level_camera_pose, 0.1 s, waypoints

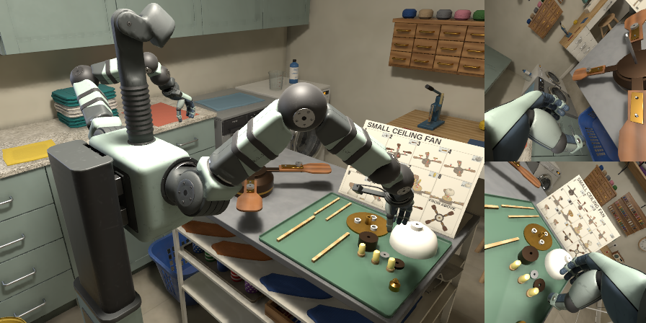R 386 549 794, 1 100 0, 61 0 79, 35, tips 12 16 104, 18 63 105, 3 63 105, -11 64 102. L -223 430 1348, 0 100 0, -58 0 -81, 48, tips 13 -9 104, 17 -70 106, 4 -70 105, -10 -71 103. Base. Camera 712, -1 42 91, 100 1 0
R596637449501600500561500579035t500500500i500500500m500500500r500500500 L444607587500600500442500419048t500500500i500500500m500500500r500500500 B500500500

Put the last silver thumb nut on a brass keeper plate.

R599647456501600500548500588035t499499500 L444607587501600500442500418048t500501500i501500499m500499501 B500499500
